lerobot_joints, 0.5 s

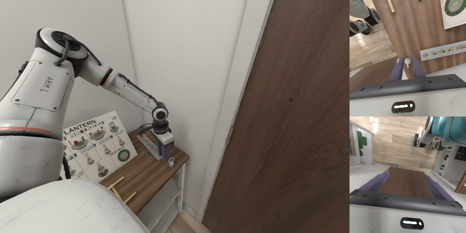R joints 153 69 -115 122 -53 108 -126, 296 -304 376, 0 0 -100, 0 100 0, 128. L joints -42 132 13 111 111 -47 21, 404 358 106, 0 0 -100, 22 97 0, 29. Torso joints 398. Base. Head 40 32. Camera 139 57 588, 65 55 -53, 64 -77 0
{"right_j1.pos": 152.8, "right_j2.pos": 68.8, "right_j3.pos": -115.1, "right_j4.pos": 121.9, "right_j5.pos": -53.4, "right_j6.pos": 107.6, "right_j7.pos": -125.9, "right_grip.pos": 100, "left_j1.pos": -42.5, "left_j2.pos": 132.3, "left_j3.pos": 12.6, "left_j4.pos": 111.4, "left_j5.pos": 111.3, "left_j6.pos": -46.8, "left_j7.pos": 20.9, "left_grip.pos": 23, "t1.pos": 397.5, "forward.pos": 0.0, "left.pos": 0.0, "turn_left.pos": 0.0, "pan.pos": 40.0, "tilt.pos": 32.0}

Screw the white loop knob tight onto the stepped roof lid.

{"right_j1.pos": 152.9, "right_j2.pos": 68.9, "right_j3.pos": -115.0, "right_j4.pos": 122.1, "right_j5.pos": -53.3, "right_j6.pos": 107.6, "right_j7.pos": -125.8, "right_grip.pos": 100, "left_j1.pos": -42.2, "left_j2.pos": 132.2, "left_j3.pos": 12.4, "left_j4.pos": 111.7, "left_j5.pos": 111.1, "left_j6.pos": -46.7, "left_j7.pos": 21.0, "left_grip.pos": 23, "t1.pos": 397.5, "forward.pos": 39.5, "left.pos": 0.0, "turn_left.pos": 0.1, "pan.pos": 39.9, "tilt.pos": 32.1}
